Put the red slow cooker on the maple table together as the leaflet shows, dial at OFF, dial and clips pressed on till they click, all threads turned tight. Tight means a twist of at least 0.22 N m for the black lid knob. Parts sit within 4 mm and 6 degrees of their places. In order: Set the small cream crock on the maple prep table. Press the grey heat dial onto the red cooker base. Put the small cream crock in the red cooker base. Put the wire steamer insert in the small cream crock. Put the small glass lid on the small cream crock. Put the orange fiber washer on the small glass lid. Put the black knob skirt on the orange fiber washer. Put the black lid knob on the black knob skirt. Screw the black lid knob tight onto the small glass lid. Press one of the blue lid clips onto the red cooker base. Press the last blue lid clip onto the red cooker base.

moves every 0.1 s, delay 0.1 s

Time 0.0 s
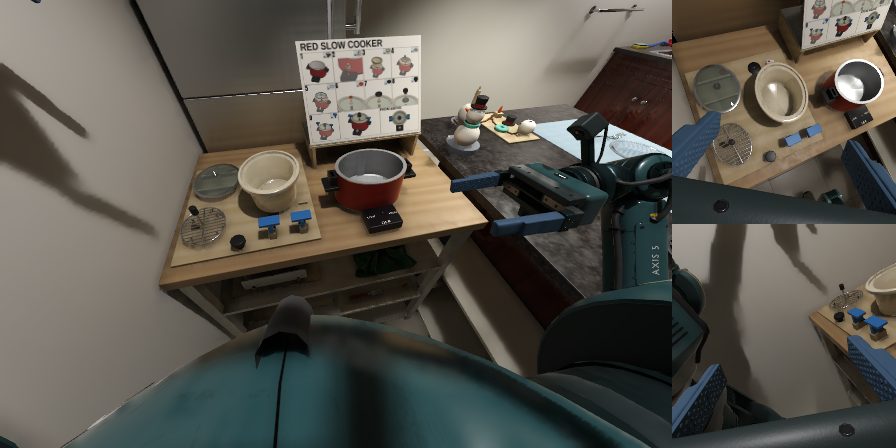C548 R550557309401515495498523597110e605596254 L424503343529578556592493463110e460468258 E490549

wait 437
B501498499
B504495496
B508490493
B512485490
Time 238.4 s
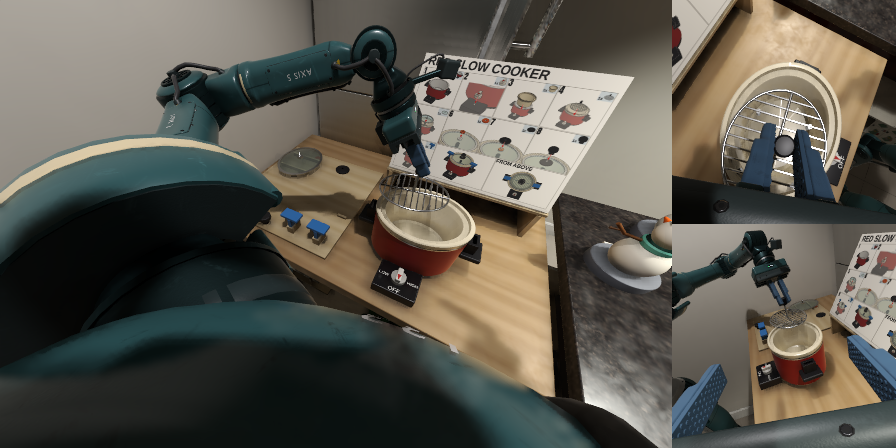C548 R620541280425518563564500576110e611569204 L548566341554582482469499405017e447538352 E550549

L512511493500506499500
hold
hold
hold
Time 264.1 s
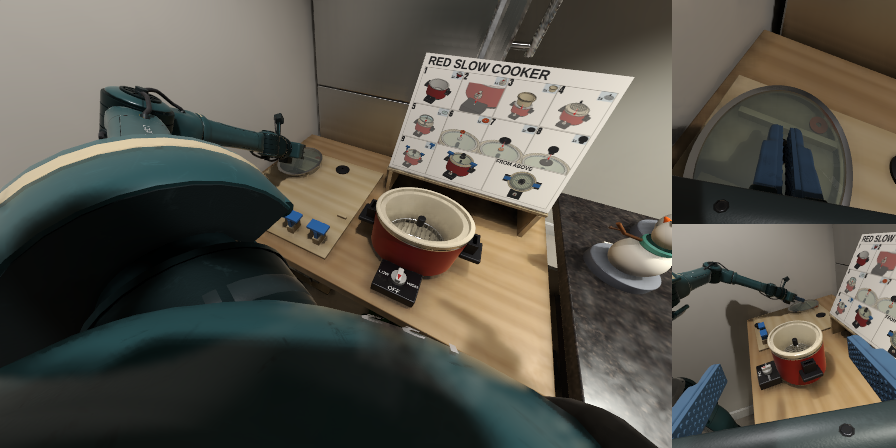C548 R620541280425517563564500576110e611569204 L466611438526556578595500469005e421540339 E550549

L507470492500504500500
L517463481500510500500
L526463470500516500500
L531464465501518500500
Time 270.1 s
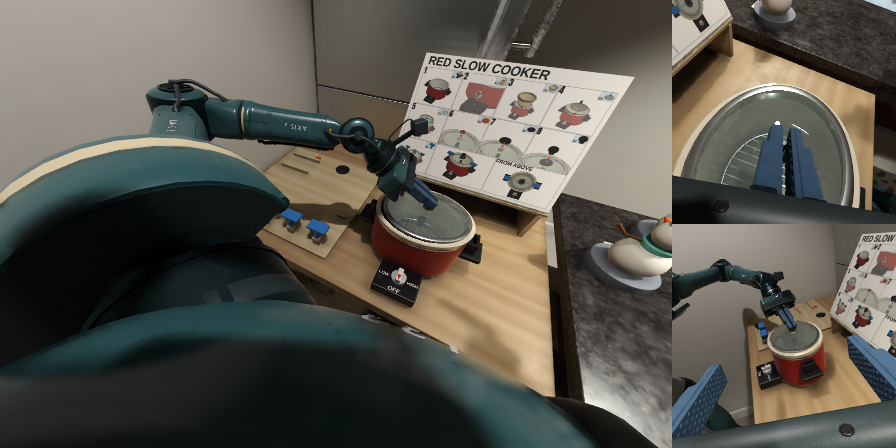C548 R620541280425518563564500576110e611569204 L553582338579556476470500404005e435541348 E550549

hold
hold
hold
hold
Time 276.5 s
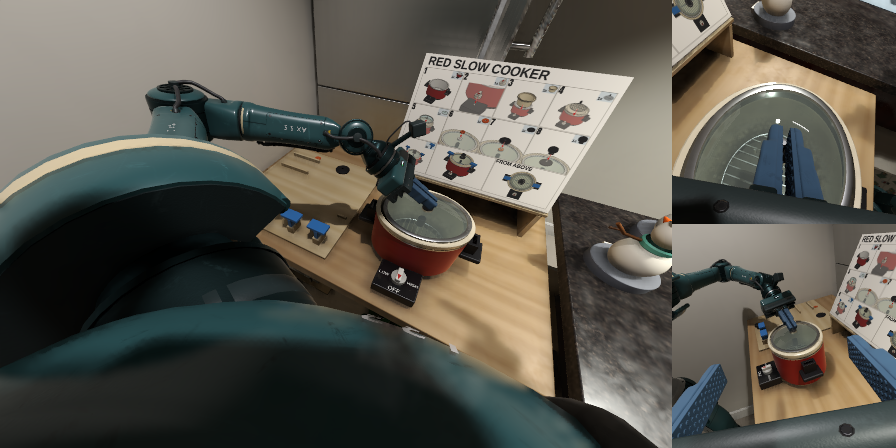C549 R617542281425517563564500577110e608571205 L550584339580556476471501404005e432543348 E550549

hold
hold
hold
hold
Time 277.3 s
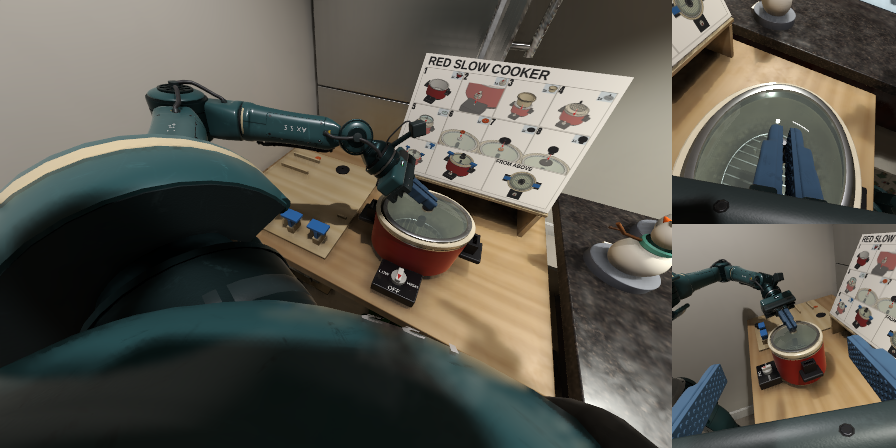C549 R617542281425517563564500577110e608571205 L550584339580555476471501404005e432543348 E550549

hold
hold
hold
hold
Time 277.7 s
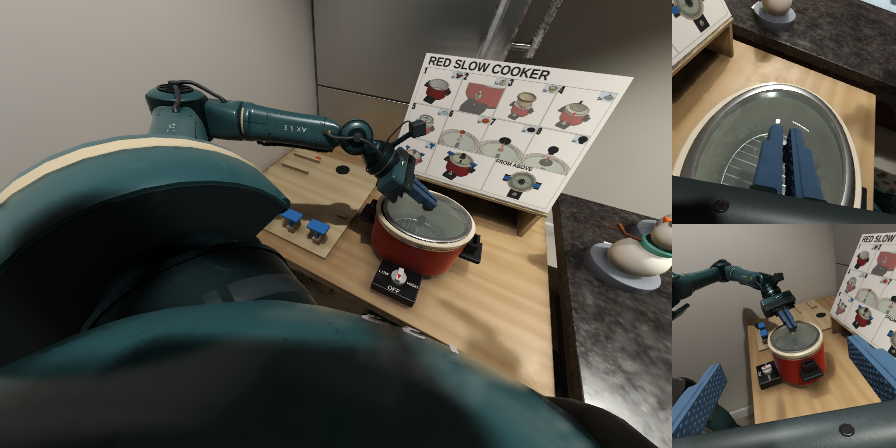C549 R617542281425517563564500577110e608571205 L550584339580555476471501404005e432543348 E550549

hold
hold
hold
hold
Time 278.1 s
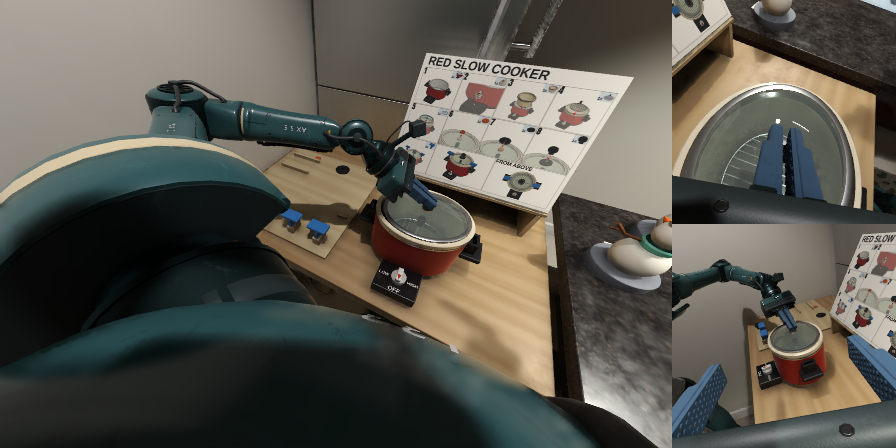C549 R617542281425517563564500577110e609571205 L550584339580555476471501404005e432543348 E550549

hold
hold
hold
hold
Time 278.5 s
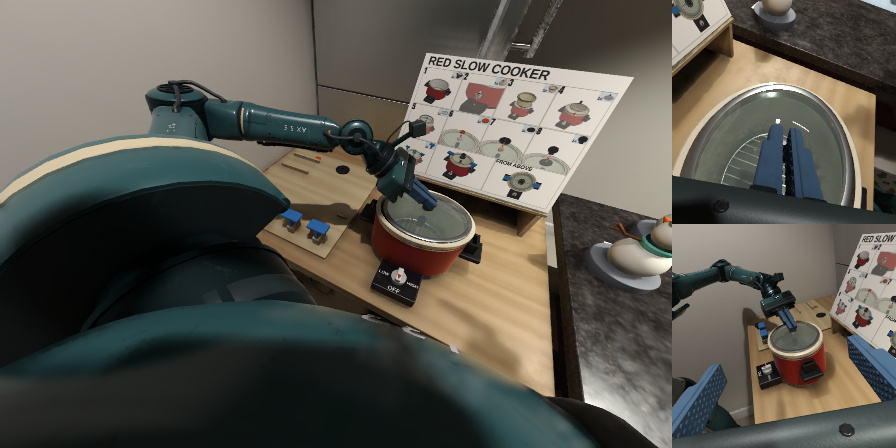C549 R617542281425517563564500577110e609571205 L550584339580555476471501404005e432543348 E550549

hold
hold
hold
hold
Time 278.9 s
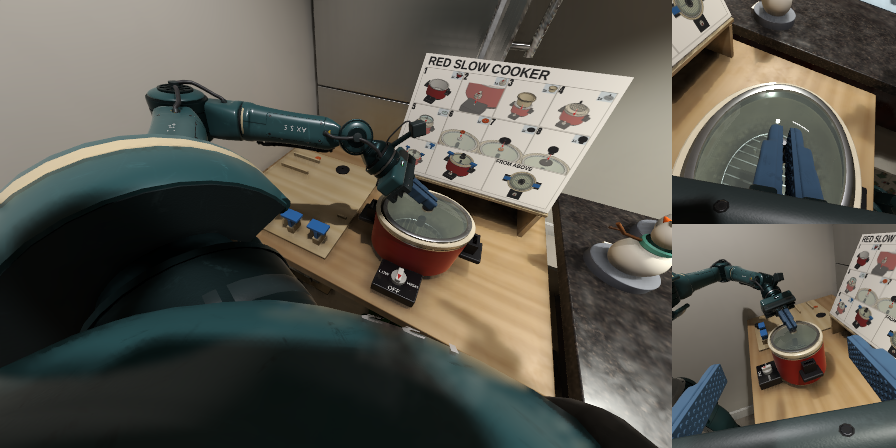C549 R617542281425517563564500577110e609571205 L550584339580555476471501404005e432543348 E550549

hold
hold
hold
hold
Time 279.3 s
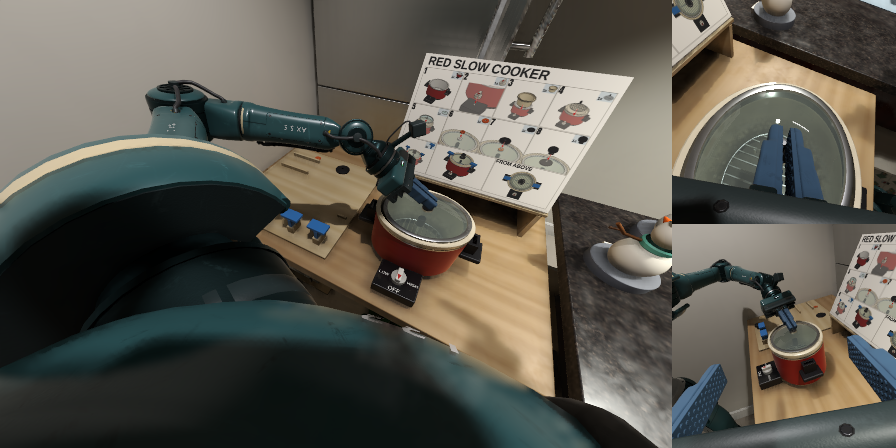C549 R617542281425517563564500577110e609571205 L550584339580555476471501404005e432543348 E550549

hold
L499501500
L499497500
L499496500500500500500
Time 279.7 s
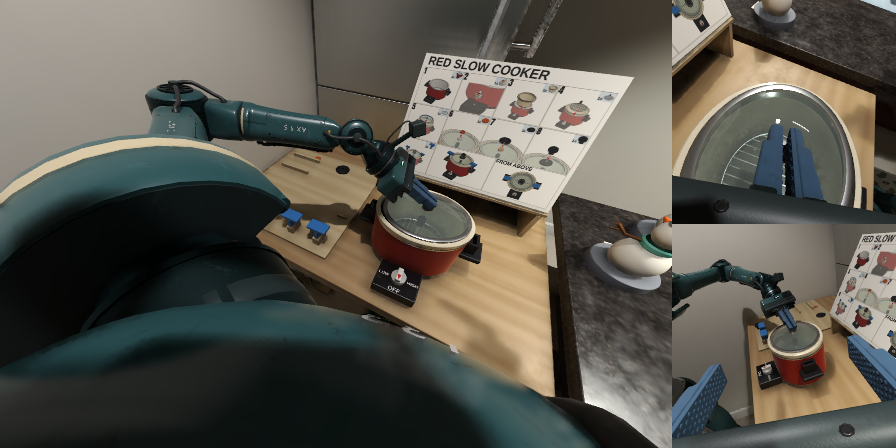C549 R617542281425517563564500577110e609571205 L550584339579556476471500404005e432542348 E550549

L499498501
L498504501500500499500
L499507500
L500505500
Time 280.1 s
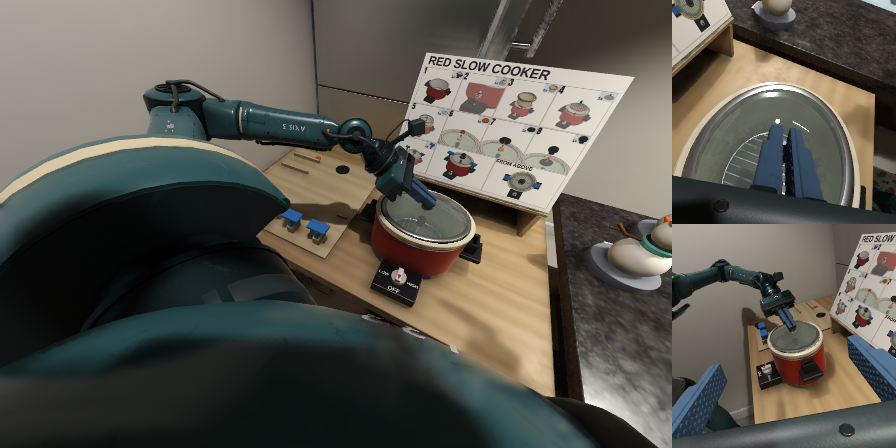C548 R620540280425517563564500576110e611569204 L552583339579556476470500404005e434541347 E550549

L500502500
L500502500
hold
hold
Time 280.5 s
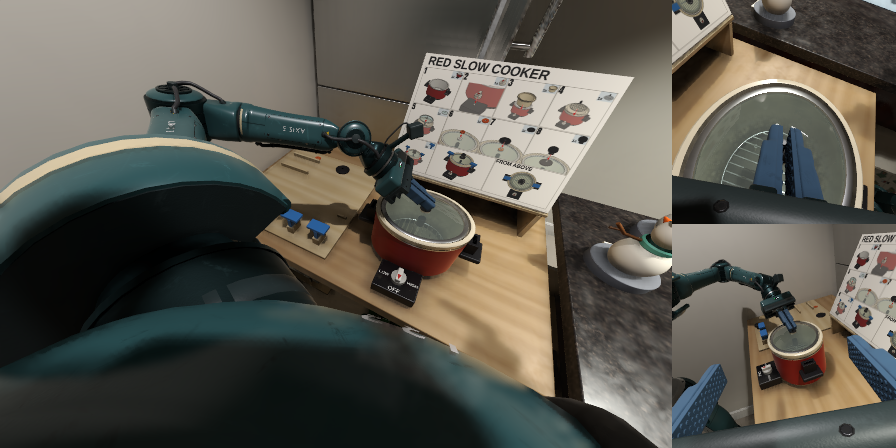C548 R620540280425517563564500576110e611569205 L552583339580555476470501405005e434541347 E550549

hold
hold
hold
hold
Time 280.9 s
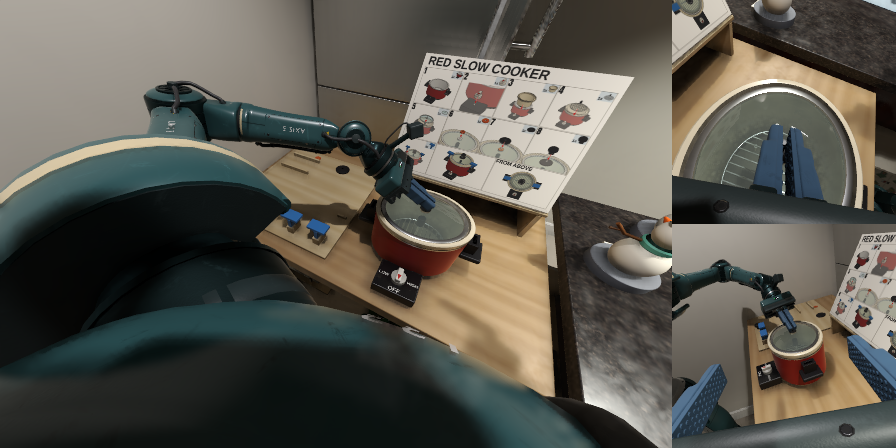C548 R620540280425517563564500576110e611569204 L552583339580555476470501405005e434541347 E550549

hold
hold
hold
hold
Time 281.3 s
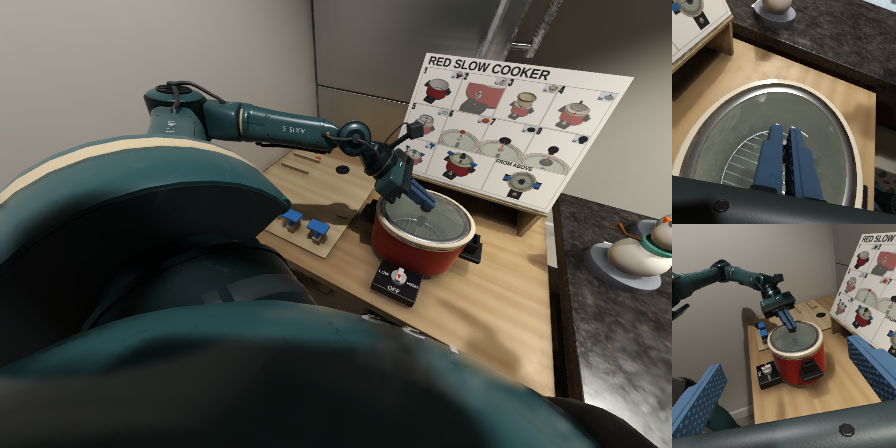C548 R620540280425517563564500576110e611569204 L552583339580555476470501405005e434541347 E550549

hold
hold
hold
hold
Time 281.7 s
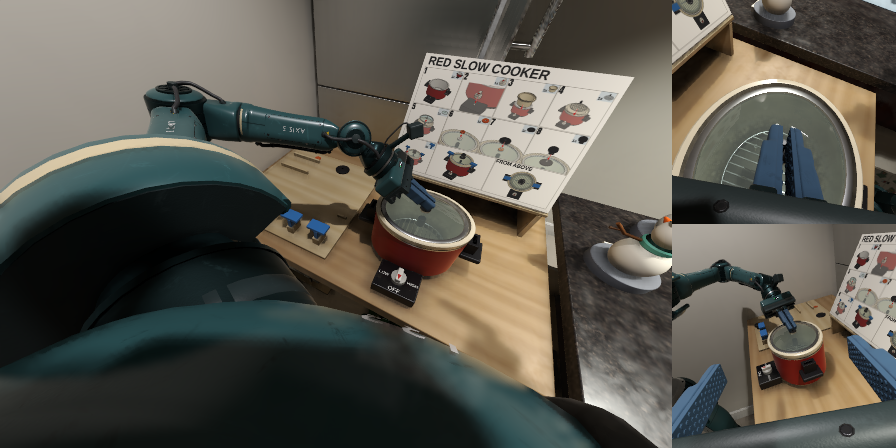C548 R620540280425517563564500576110e611569204 L552583339580555476470501405005e434541347 E550549

hold
hold
hold
hold
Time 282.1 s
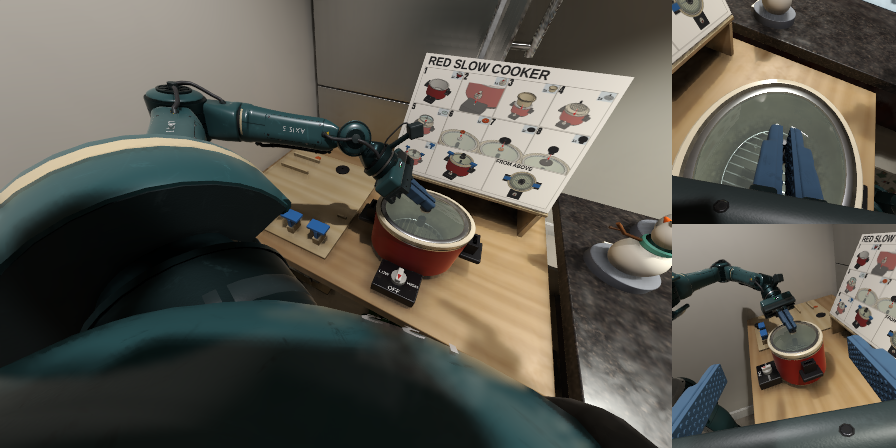C548 R620540280425517563564500576110e611569204 L552583339580555476470501404005e434541347 E550549

hold
hold
hold
hold
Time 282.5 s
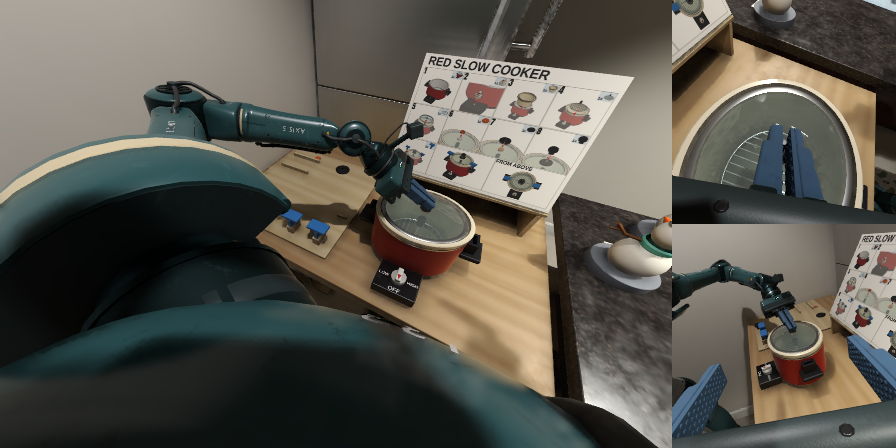C548 R620540280425517563564500576110e611569204 L552583339580555476470501404005e434541347 E550549

hold
hold
hold
hold
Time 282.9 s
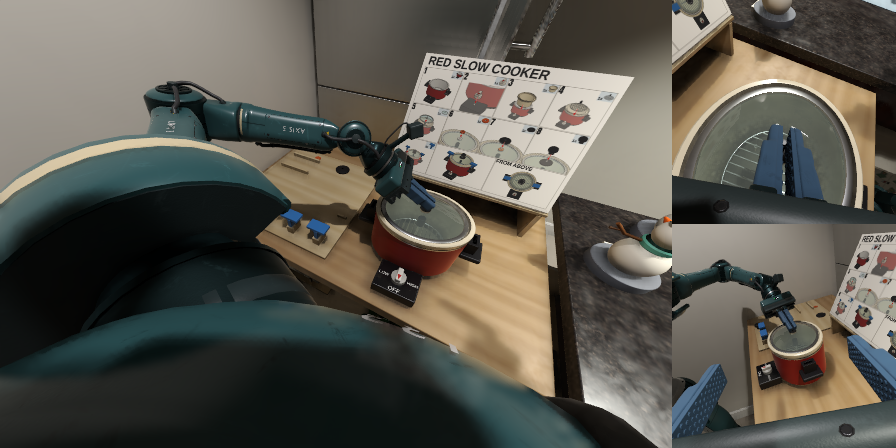C548 R620540280425517563564500576110e611569204 L552583339580555476470501404005e434541347 E550549

hold
hold
hold
hold
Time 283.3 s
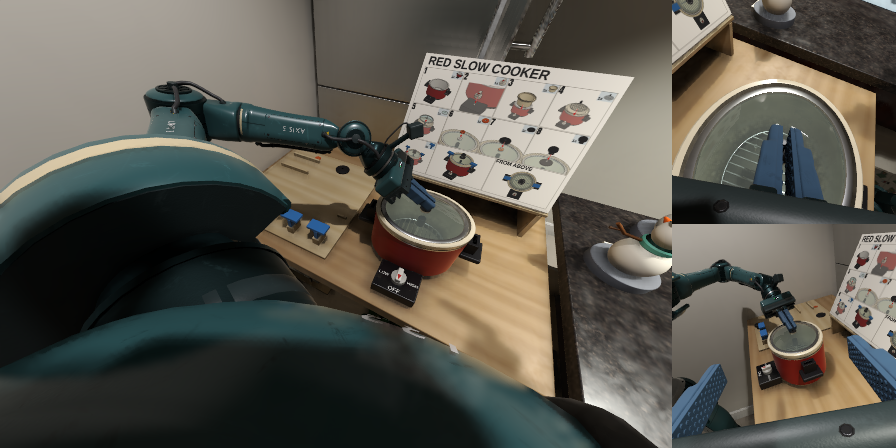C548 R620540280425517563564500576110e611569204 L552583339580555476470501404005e434541347 E550549

hold
hold
hold
hold
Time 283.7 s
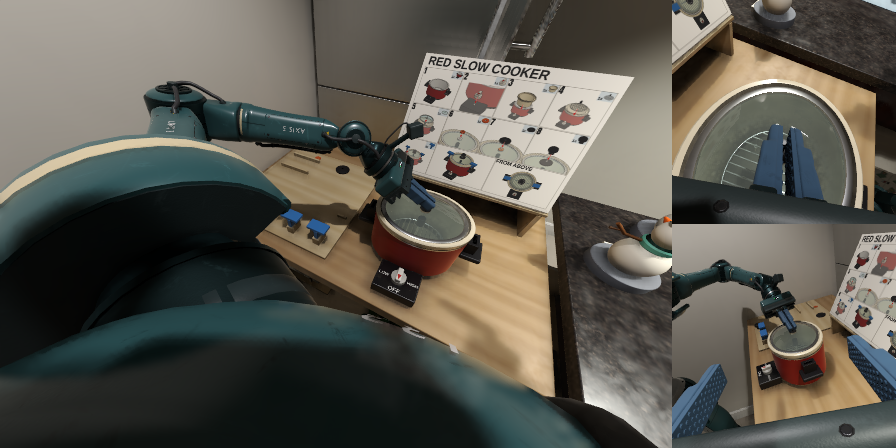C548 R620540280425517563564500576110e611569204 L552583339580555476470501404005e434541347 E550549

hold
hold
hold
hold
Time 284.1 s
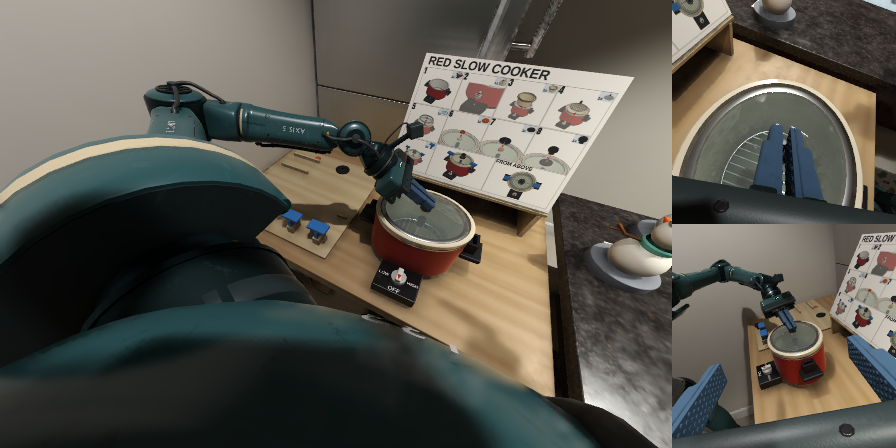C548 R620540280425517563564500576110e611569204 L552583339580555476470501404005e434541347 E550549

hold
hold
hold
hold
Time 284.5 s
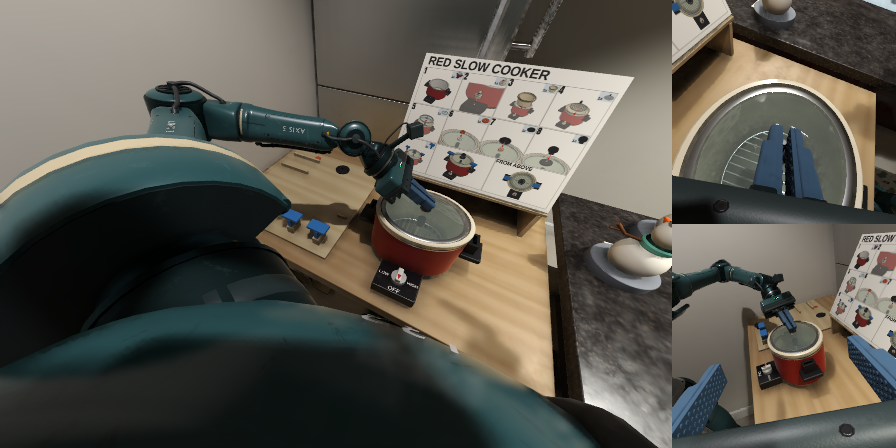C548 R620540280425517563564500576110e611569204 L552583339580555476470501404005e434541347 E550549

hold
hold
hold
hold
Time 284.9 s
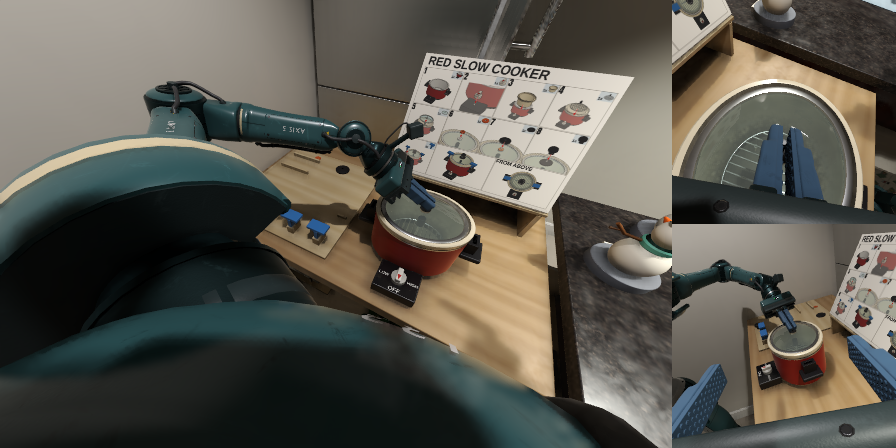C548 R620540280425517563564500576110e611569204 L552583339580555476470501404005e434541347 E550549

hold
hold
hold
hold
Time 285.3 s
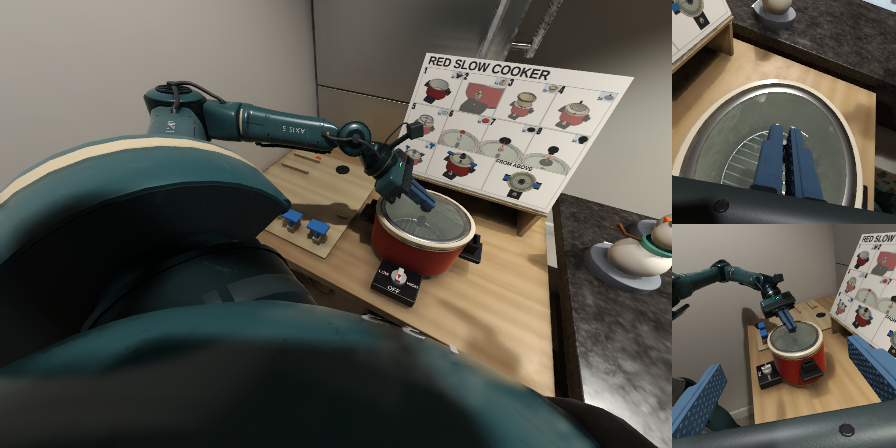C548 R620540280425517563564500576110e611569204 L552583339580555476470501404005e434541347 E550549

hold
hold
hold
hold
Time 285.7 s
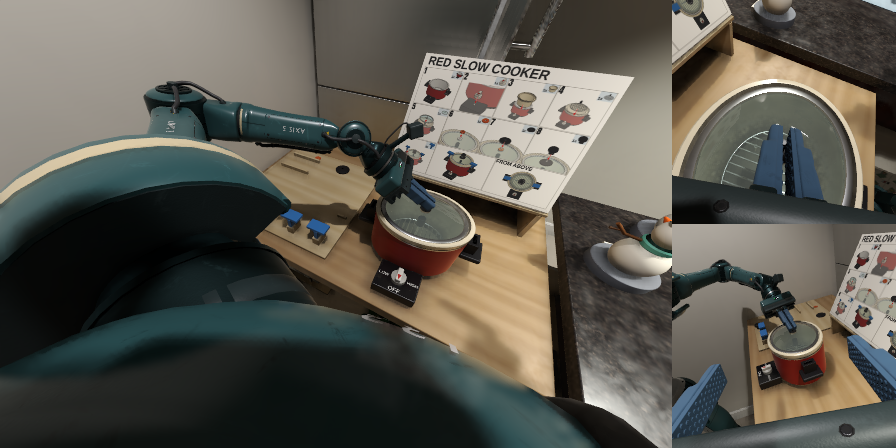C548 R620540280425517563564500576110e611569204 L552583339580555476470501404005e434541347 E550549

hold
hold
hold
hold
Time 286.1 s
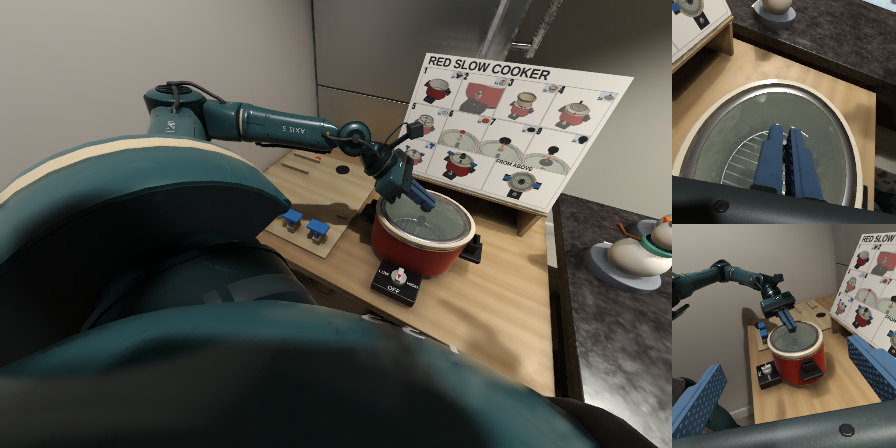C548 R620540280425517563564500576110e611569204 L552583339580555476470501404005e434541347 E550549

hold
hold
hold
hold
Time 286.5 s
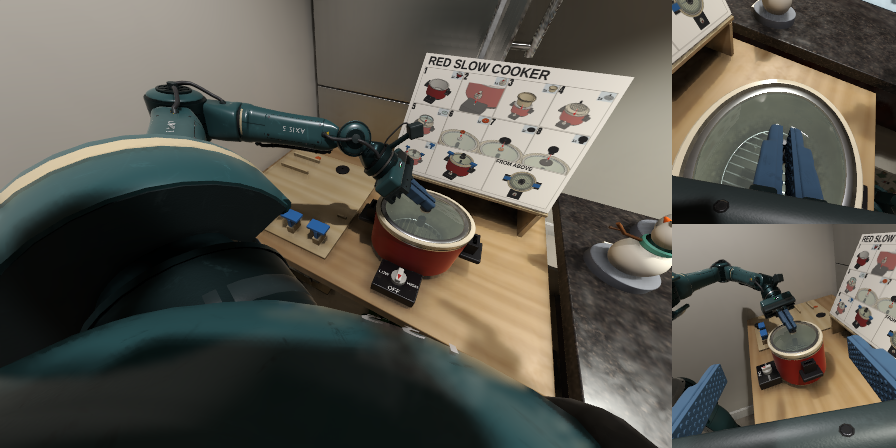C548 R620540280425517563564500576110e611569204 L552583339580555476470501404005e434541347 E550549

hold
hold
hold
hold
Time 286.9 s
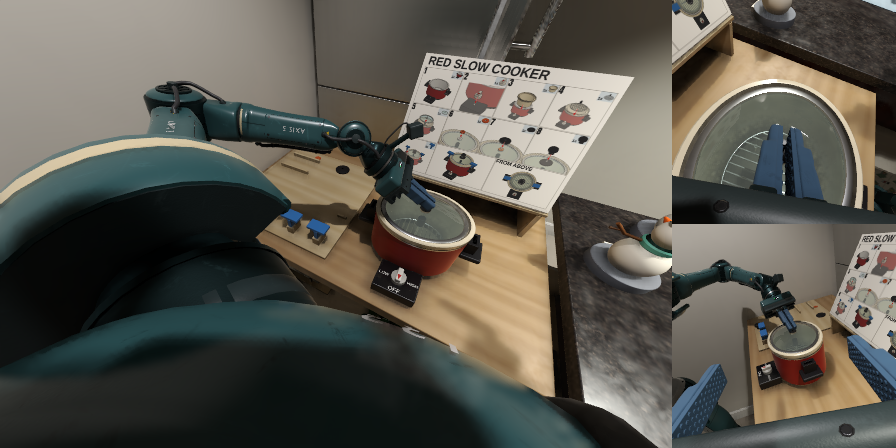C548 R620540280425517563564500576110e611569204 L552583339580555476470501404005e434541347 E550549

hold
hold
hold
hold
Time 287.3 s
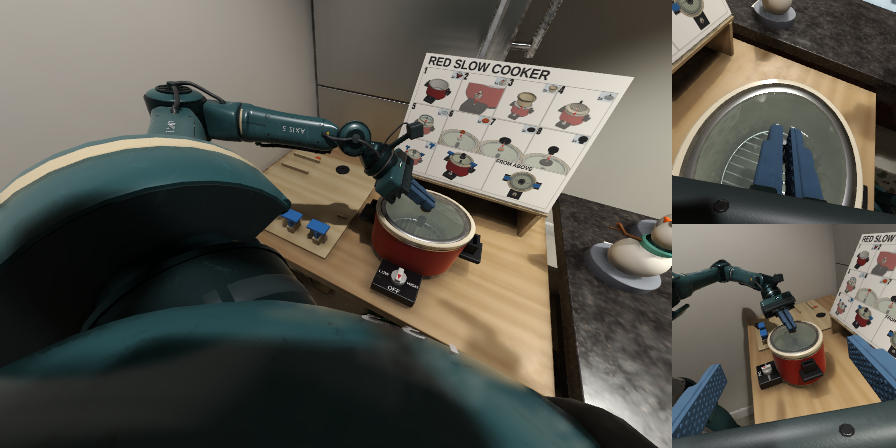C548 R620540280425517563564500576110e611569204 L552583339580555476470501404005e434541347 E550549

hold
hold
hold
hold
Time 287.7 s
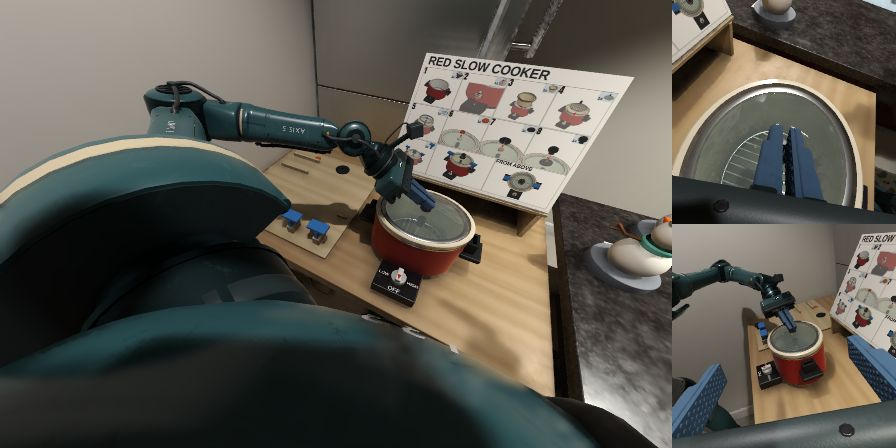C548 R620540280425517563564500576110e611569204 L552583339580555476470501404005e434541347 E550549

hold
hold
hold
hold
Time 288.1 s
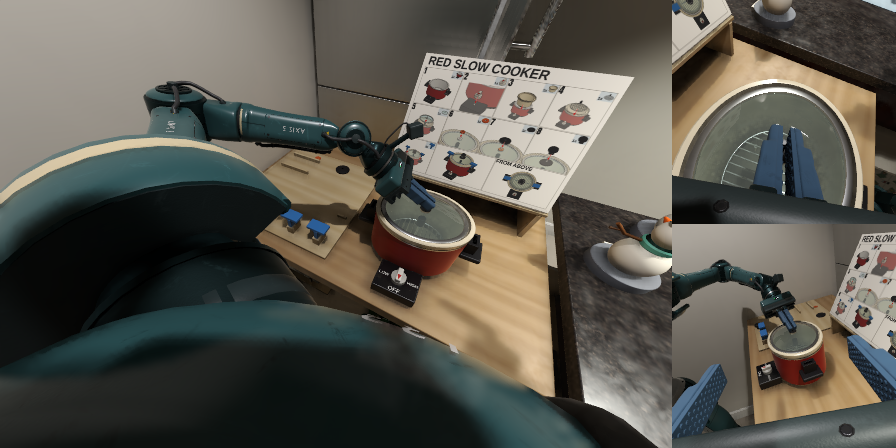C548 R620540280425517563564500576110e611569204 L552583339580555476470501404005e434541347 E550549

hold
hold
hold
hold
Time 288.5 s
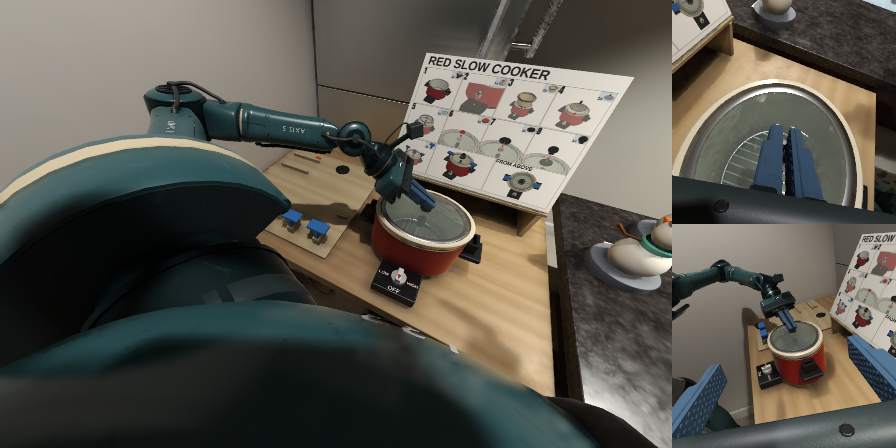C548 R620540280425517563564500576110e611569204 L552583339580555476470501404005e434541347 E550549

hold
hold
hold
hold
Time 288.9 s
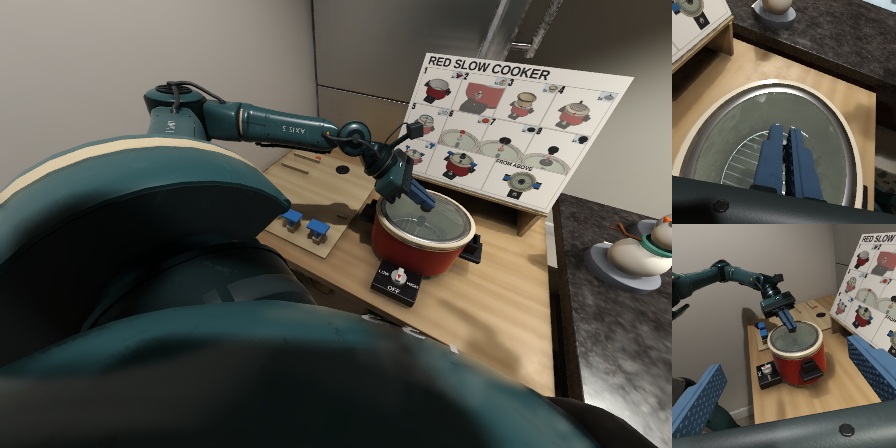C548 R620540280425517563564500576110e611569204 L552583339580555476470501404005e434541347 E550549

hold
hold
hold
hold
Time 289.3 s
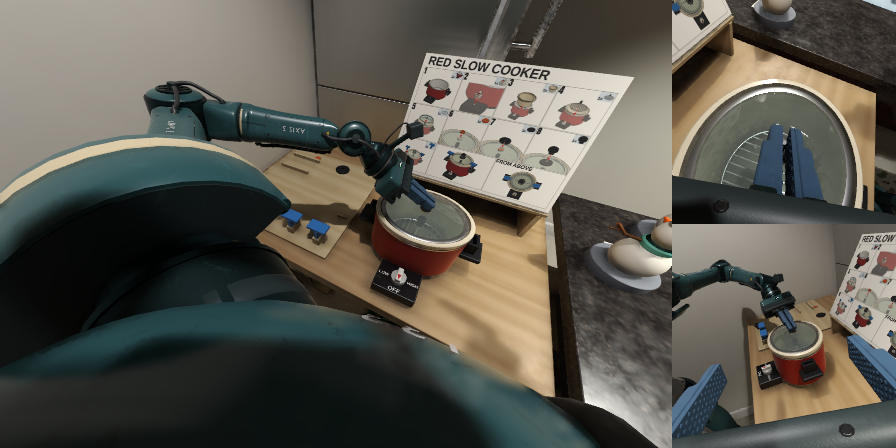C548 R620540280425517563564500576110e611569204 L552583339580555476470501404005e434541347 E550549

hold
hold
hold
hold
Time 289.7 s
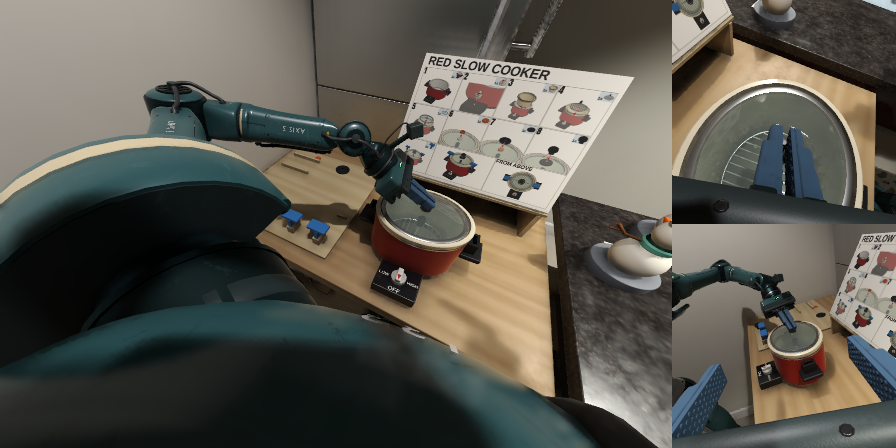C548 R620540280425517563564500576110e611569204 L552583339580555476470501404005e434541347 E550549

hold
hold
hold
hold
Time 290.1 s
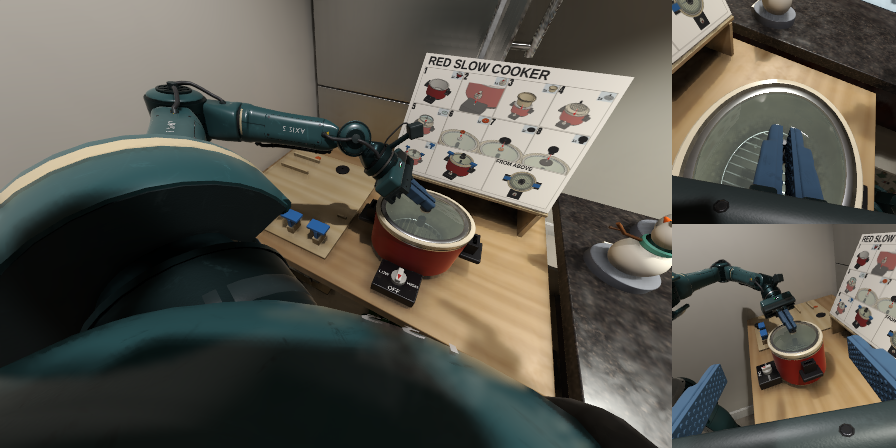C548 R620540280425517563564500576110e611569204 L552583339580555476470501404005e434541347 E550549

hold
hold
hold
hold
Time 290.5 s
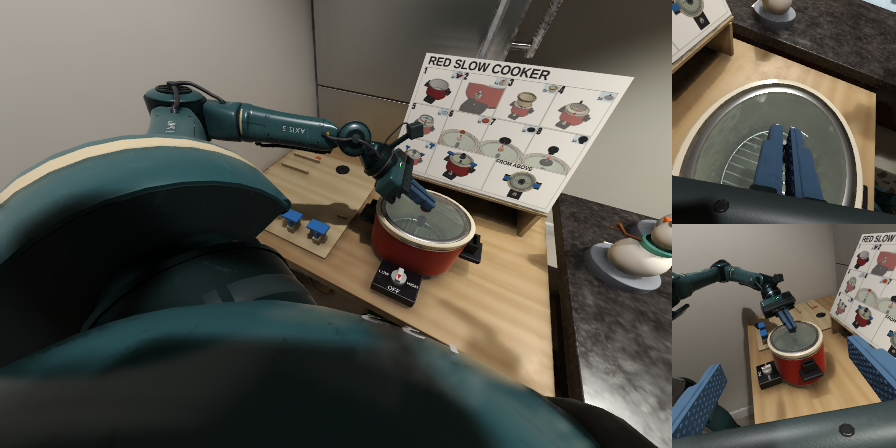C548 R620540280425517563564500576110e611569204 L552583339580555476470501404005e434541347 E550549

hold
hold
hold
hold
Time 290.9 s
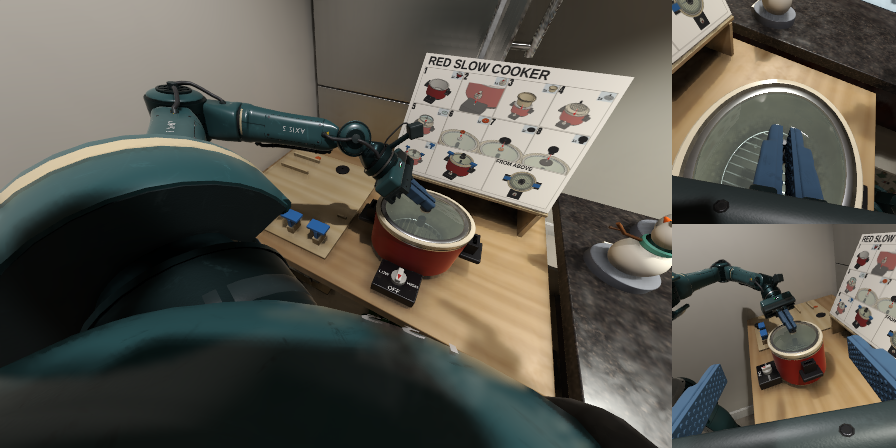C548 R620540280425517563564500576110e611569204 L552583339580555476470501404005e434541347 E550549

hold
hold
hold
hold
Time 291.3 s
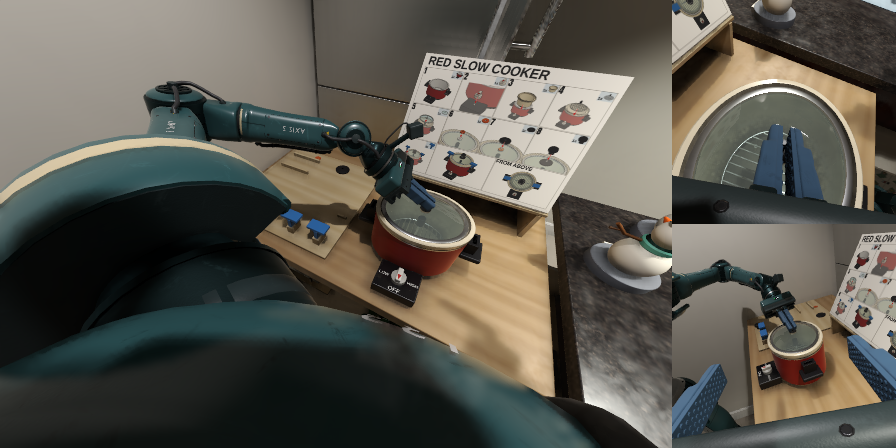C548 R620540280425517563564500576110e611569204 L552583339580555476470501404005e434541347 E550549

hold
hold
hold
hold
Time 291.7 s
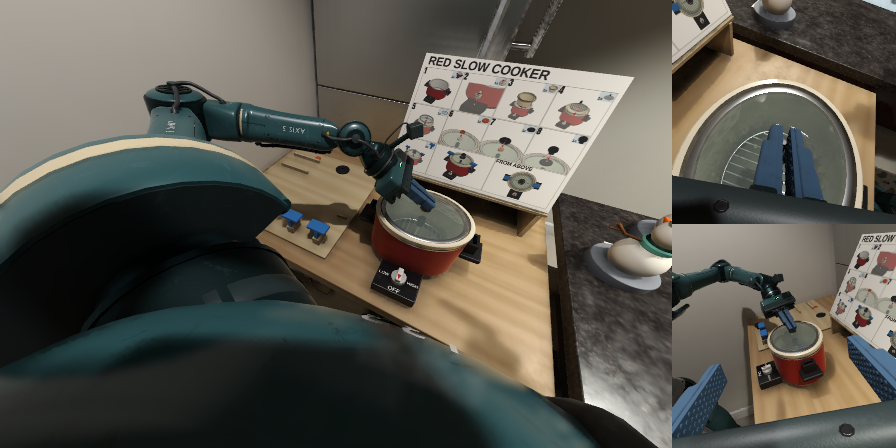C548 R620540280425517563564500576110e611569204 L552583339580555476470501404005e434541347 E550549

hold
hold
hold
hold
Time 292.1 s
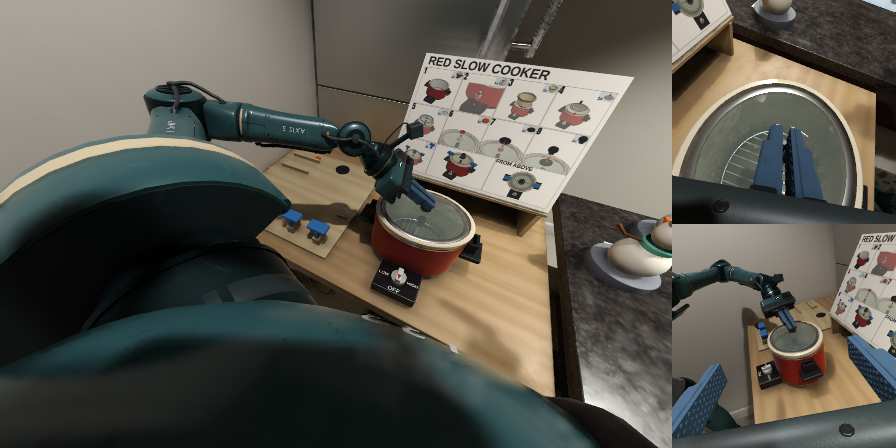C548 R620540280425517563564500576110e611569204 L552583339580555476470501404005e434541347 E550549

hold
hold
hold
hold
